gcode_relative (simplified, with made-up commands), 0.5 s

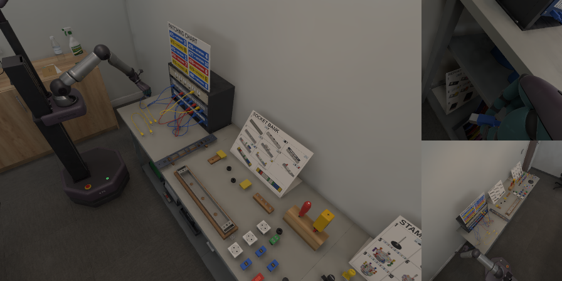R 639 88 735, 7 0 -100, 51 -86 4, 2, tips 15 35 124, 16 59 125, 7 45 63, -10 43 56, -22 42 51. Base. Camera 161 -1588 1842, 40 59 -70, 84 -55 2

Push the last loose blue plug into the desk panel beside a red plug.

G91 G1 X2.8 Y-24.9 Z81.7 A10.0 B-15.6 C-6.3 S0.0
